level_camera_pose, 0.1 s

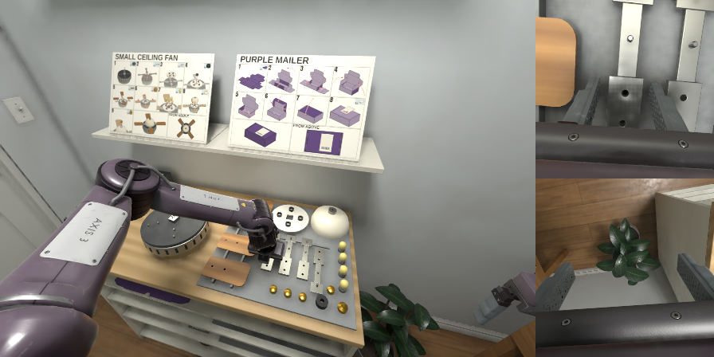R 460 436 155, 0 100 0, -95 0 32, 110. L 4 647 452, 9 94 33, 97 0 -26, 51. Base. Head 19 34. Camera 1490, 0 56 83, 100 0 0
R615609289500600500405500532110 L501662363509594533597500474051 B500500500 E500500

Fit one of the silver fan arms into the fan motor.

L501662363509594533597500474011
